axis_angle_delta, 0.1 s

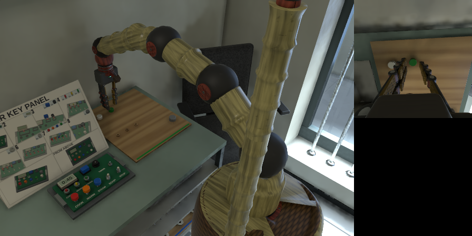R 825 -47 59, 0 0 -100, 0 -100 0, 36. Base. Camera -213 612 946, 53 -57 -63, -72 -70 2

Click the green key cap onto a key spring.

position: 0.0 0.0 -1.4; rotation: -0.67 -0.74 -0.05 0.1
base: 0.0 0.0 0.0
